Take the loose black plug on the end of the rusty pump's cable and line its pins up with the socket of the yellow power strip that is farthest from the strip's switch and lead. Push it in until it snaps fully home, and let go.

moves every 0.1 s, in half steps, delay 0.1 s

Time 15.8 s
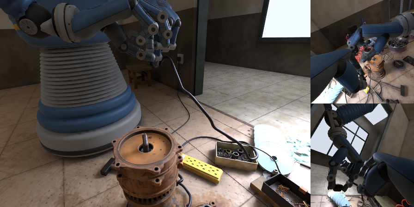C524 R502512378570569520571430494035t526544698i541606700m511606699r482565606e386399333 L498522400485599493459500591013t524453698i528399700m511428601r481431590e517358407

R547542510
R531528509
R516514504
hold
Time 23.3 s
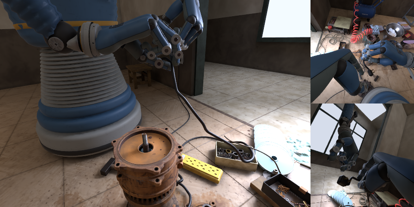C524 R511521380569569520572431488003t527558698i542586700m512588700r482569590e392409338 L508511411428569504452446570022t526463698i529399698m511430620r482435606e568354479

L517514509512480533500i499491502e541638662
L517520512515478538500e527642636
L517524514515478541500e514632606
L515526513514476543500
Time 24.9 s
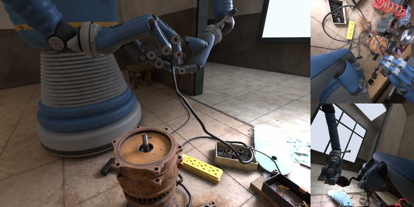C524 R511521380569569520572431488003t527558698i542586700m512588700r482569590e392409338 L513524416404490475503404527028t526463698i528388700m511430620r482435606e571408502

L487532498518476541500
L484532498518476541500
L482530498518478544500
L482530498519478543500e461586483
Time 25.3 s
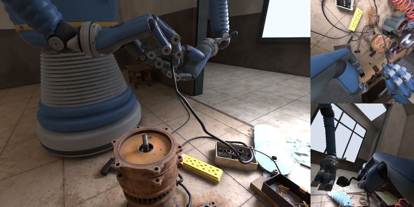C524 R511521380569569520572431489003t527558698i542586700m512588700r482569590e392409338 L512529415414469460526405519028t526463698i528388700m511430620r482435606e566423496

L482530498519478543500
L482528498518478541500
L480528500518478541500
L483522500515482536500
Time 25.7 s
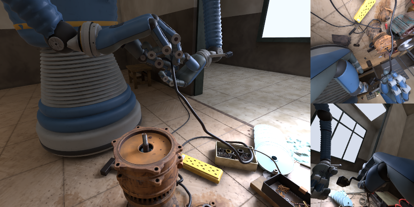C524 R512521380569569520572431489003t527558698i542586700m512588700r482569590e392409338 L510533414429454447547413513028t526463698i528388700m511430620r482435606e560436495

L486516500511486528500
L492510500507490518500
L494504500
hold
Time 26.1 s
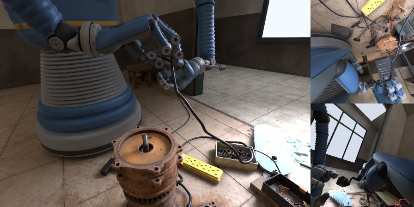C524 R511521380569569520572431489003t527558698i542586700m512588700r482569590e392409338 L509536413441447439559420512028t526463698i528388700m511430620r482435606e556442494

hold
hold
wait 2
L492486494503500500500
L485476487506500503500
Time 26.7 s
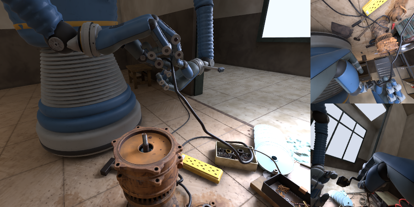C524 R511521380569569520572431488003t527558698i542586700m512588700r482569590e392409338 L509536413442447438559420512028t526463698i528388700m511430620r482435606e556442494

L472462474507502504500
L464456466507502504500
L461454460
L461458460
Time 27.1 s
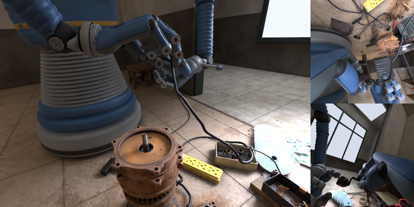C524 R511521380569569520572431488003t527558698i542586700m512588700r482569590e392409338 L505531409443448437561422509028t526463698i528388700m511430620r482435606e559437494

L468466467
L476474476
L486484486
hold
